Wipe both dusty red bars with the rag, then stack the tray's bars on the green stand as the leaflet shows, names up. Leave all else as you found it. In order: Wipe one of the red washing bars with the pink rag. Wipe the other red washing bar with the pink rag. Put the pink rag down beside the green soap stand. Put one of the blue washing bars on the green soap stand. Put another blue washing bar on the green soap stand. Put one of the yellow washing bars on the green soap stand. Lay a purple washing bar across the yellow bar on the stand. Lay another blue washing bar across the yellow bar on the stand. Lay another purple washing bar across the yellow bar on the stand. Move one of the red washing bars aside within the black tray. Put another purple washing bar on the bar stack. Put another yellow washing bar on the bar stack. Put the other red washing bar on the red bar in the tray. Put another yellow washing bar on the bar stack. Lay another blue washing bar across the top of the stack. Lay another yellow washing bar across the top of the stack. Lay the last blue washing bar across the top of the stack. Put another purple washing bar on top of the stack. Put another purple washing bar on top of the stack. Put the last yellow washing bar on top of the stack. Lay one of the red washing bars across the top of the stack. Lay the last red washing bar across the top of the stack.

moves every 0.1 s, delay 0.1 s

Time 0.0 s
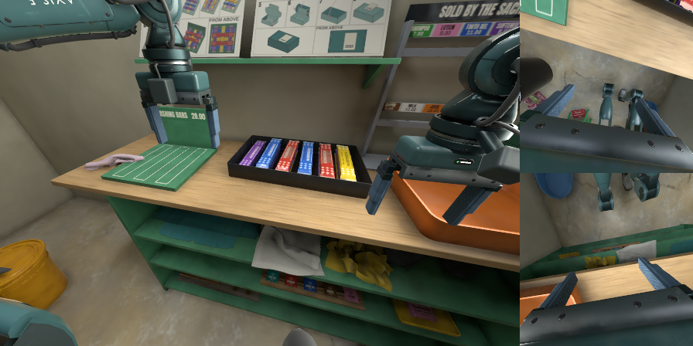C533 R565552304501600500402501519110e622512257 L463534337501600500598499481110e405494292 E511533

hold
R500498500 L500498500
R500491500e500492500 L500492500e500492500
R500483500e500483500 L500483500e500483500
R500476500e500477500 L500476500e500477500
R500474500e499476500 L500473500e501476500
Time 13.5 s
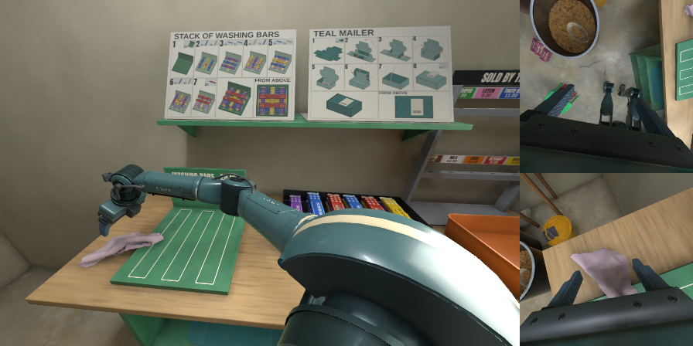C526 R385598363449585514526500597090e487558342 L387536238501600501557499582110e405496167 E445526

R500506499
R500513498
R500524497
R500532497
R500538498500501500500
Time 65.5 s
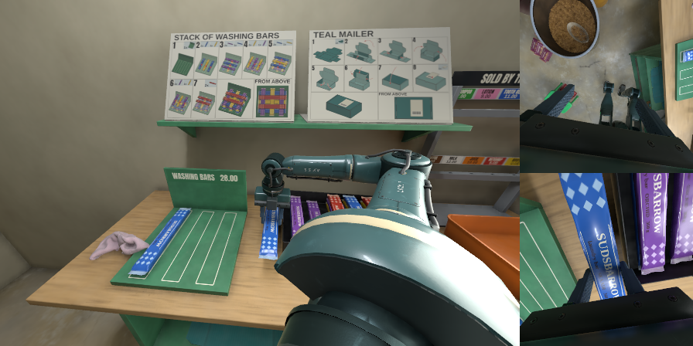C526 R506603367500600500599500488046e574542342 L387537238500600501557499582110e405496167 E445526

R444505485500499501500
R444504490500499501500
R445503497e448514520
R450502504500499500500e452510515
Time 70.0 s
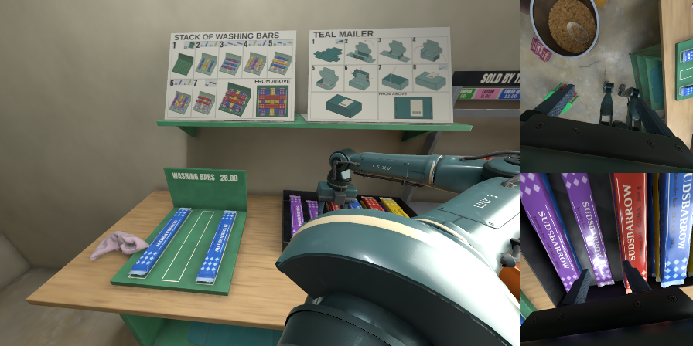C526 R569599372499600500599501487058e601531305 L387537238501600501557499582110e405496167 E445526

R559496505500501499500
R559496505
R559496505500501499500
R559495504e502504496
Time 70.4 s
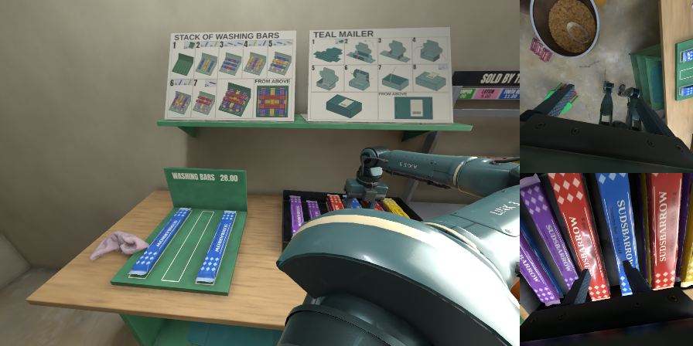C526 R593598374499600500599501486058e603531300 L387537238501600501557499582110e405496167 E445526

R559495504500501499500e501506500
R558496504e499505505
R557496504500501499500e498507511
R556496505
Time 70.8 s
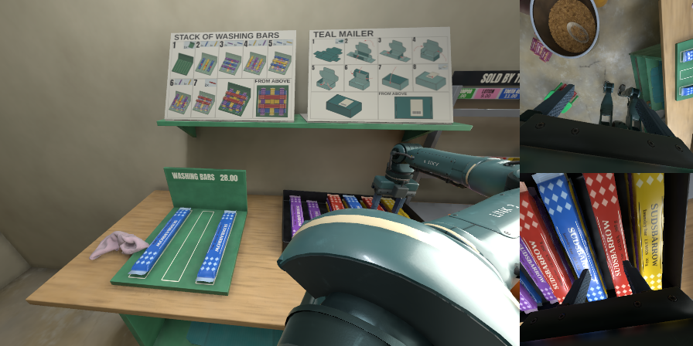C526 R617596376499600500599501484058e603533302 L387537238501600501557499582110e405496167 E445526

R549497504
R540498503
R529499502
R520501502500500499500
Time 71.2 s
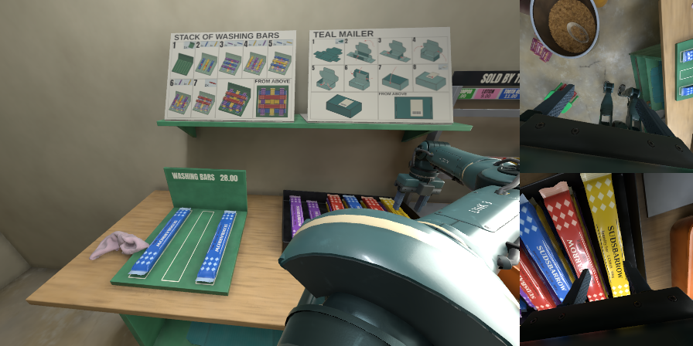C526 R634595377499600500599501484058e600536310 L387537238501600501557499582110e405496167 E445526

R510503502
R503503501
R500503500
R500502500
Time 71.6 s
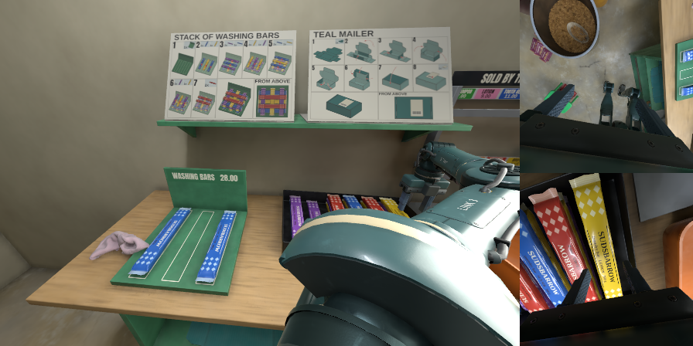C526 R637596377499600500599501484058e600537312 L387537238501600501557499582110e405496167 E445526

hold
hold
hold
R499506500
R498514500
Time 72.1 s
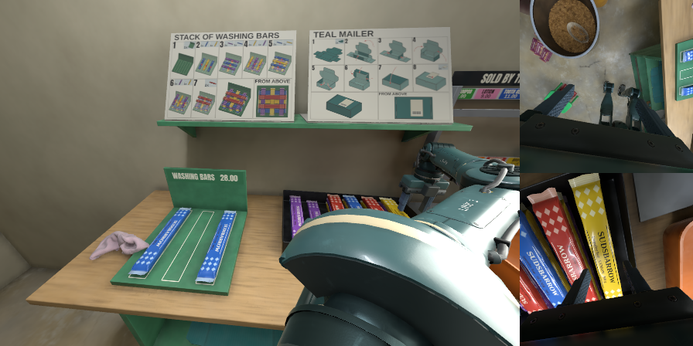C526 R636597377500600500599500484058e600537312 L387537238501600501557499582110e405496167 E445526

R498524500500501499500
R498530500
R499528500
R499521501
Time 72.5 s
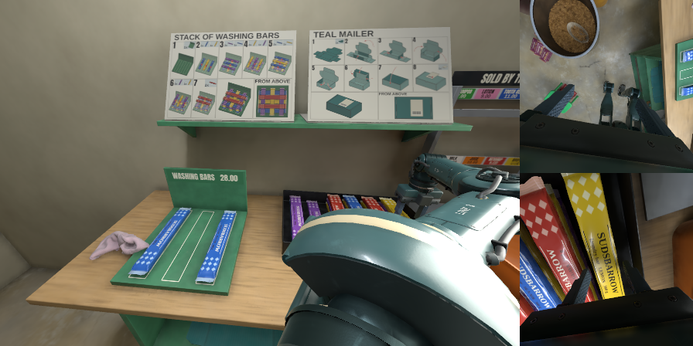C526 R636608377500600500599500483058e600542312 L387537238501600501557499582110e405496167 E445526

R500511500
R500504500
hold
hold
R500500500500500500460
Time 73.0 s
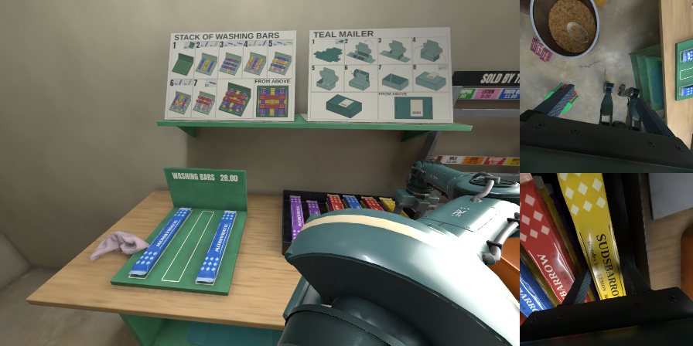C526 R636611377501600500599499483058e600543312 L387537238501600501557499582110e405496167 E445526

R500500500500500500460
R500500500500500500460
R500500500500500500490
R500499500500500500490
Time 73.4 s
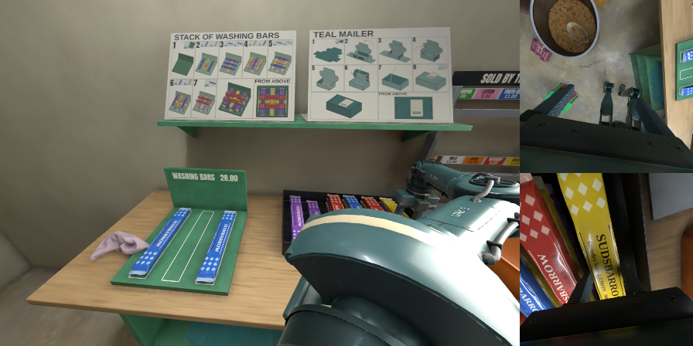C526 R636611377501600500599499483046e600543312 L387537238501600501557499582110e405496167 E445526

R500493500500500500490
R500485500
R496474499
R490467498e504484488
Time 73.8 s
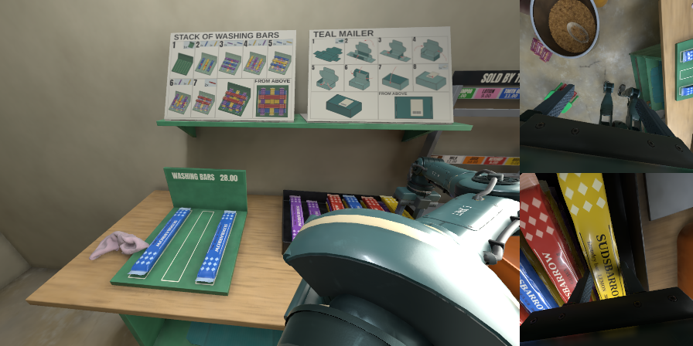C526 R635606377500600500599499483046e600540311 L387537238500600501557499582110e405496167 E445526

R475470497e507484481
R459479495
R448489494500499501500
R443495493
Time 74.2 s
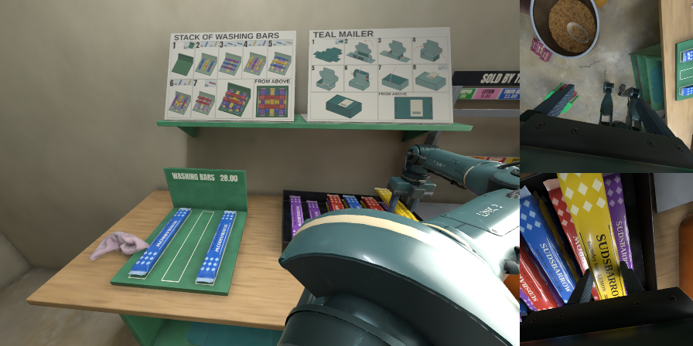C526 R621597375501600500599499483046e603534302 L387537238500600501557499582110e405496167 E445526

R441499492
R441500492500499501500
R441501492e501497494
R441501493500499502500
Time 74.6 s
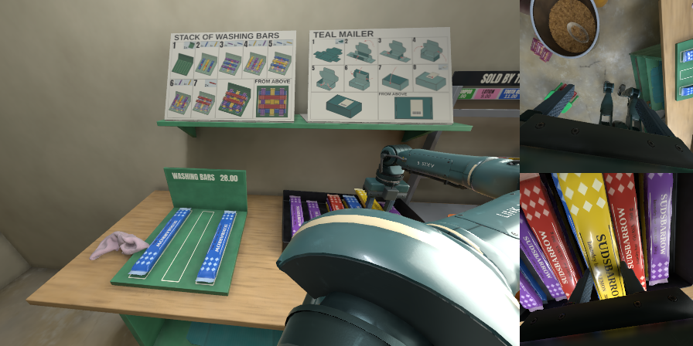C526 R597597372501600500599499484046e603530298 L387537238500600501557499582110e405496167 E445526

R441501493
R441501493
R441500492500499501500e496498512
R442500493e495502516
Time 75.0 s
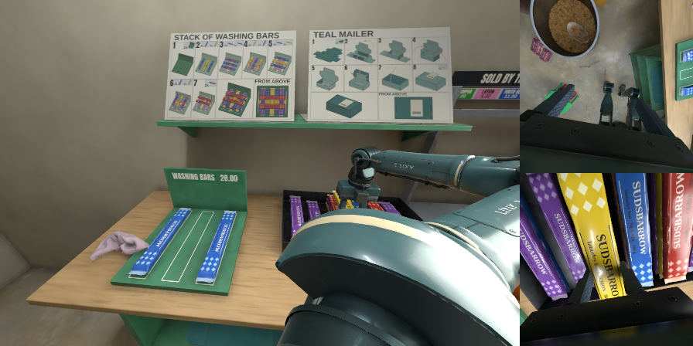C526 R573598369500600500599500485046e602529301 L387537238500600501557499582110e405496167 E445526

R442500493e493503521
R442500492499499500500e492503524
R442500492
R443501492500499501500
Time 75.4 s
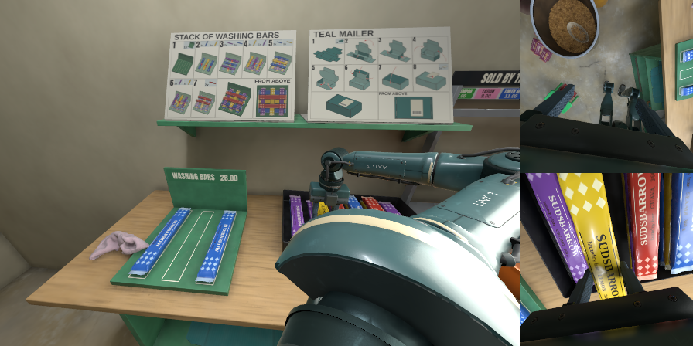C526 R549598366501600500599499486046e599530311 L387537238500600501557499582110e405496167 E445526

R443500493500499501500
R442500492
R442500492500499501500
R443500493500499501500
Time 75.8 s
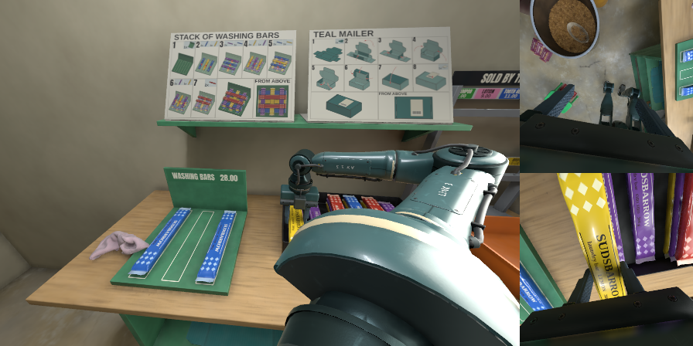C526 R525598363500600500599500487046e590533326 L387537238500600501557499582110e405496167 E445526

R443500494
R442500495500499500500
R442500497
R442500498500499501500
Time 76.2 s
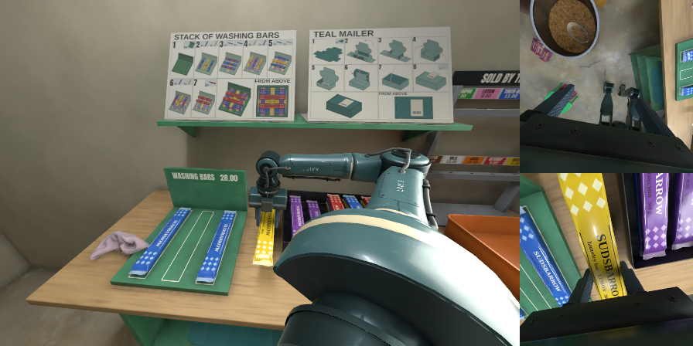C526 R501599362501600500599500488046e574542342 L387537238500600501557499582110e405496167 E445526

R443500500500499501500
R443499502e448517524
R442499503500499500500e445513520
R442498505
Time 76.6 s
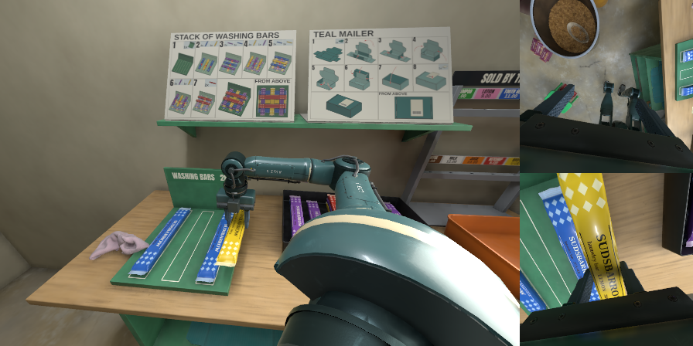C526 R477599362500600500599500489046e552549353 L387537238500600501557499582110e405496167 E445526

R442499505500499500500
R443500507
R445504507500499501500
R449510507501499501500
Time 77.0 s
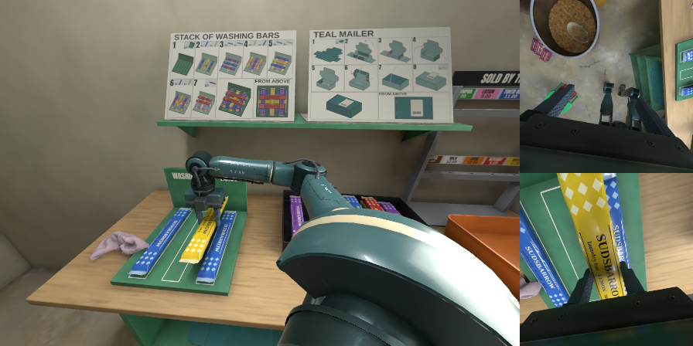C526 R454600365501600499600499490046e528554356 L387537238500600501557499582110e405496167 E445526

R461518505
R475523503
R489523502
R496518501
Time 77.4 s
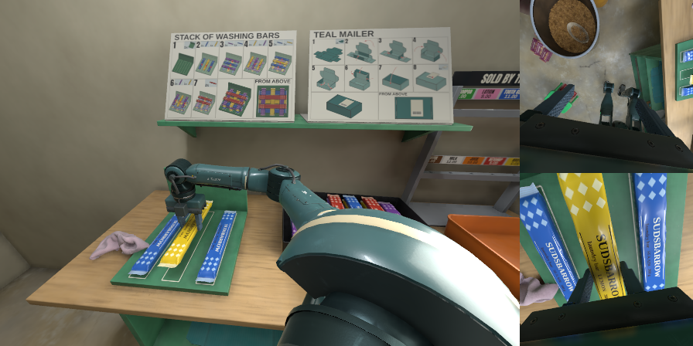C526 R442608366500600500600500491046e516557354 L387537238500600501557499582110e405496167 E445526

R500510501
R501505500
hold
hold
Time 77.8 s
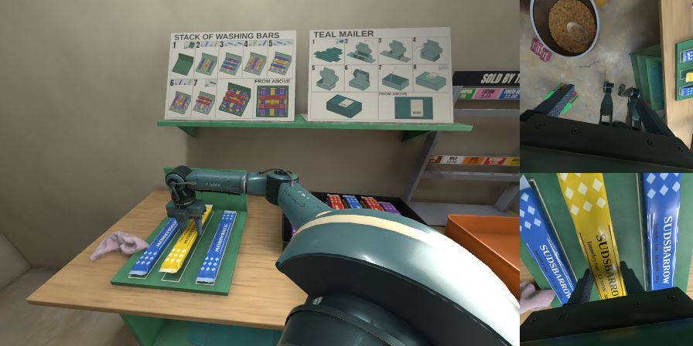C526 R442612366500600500600500491046e516559354 L387537238501600501557499582110e405496167 E445526

hold
R500504501
R499510502
R500515501
R500515500
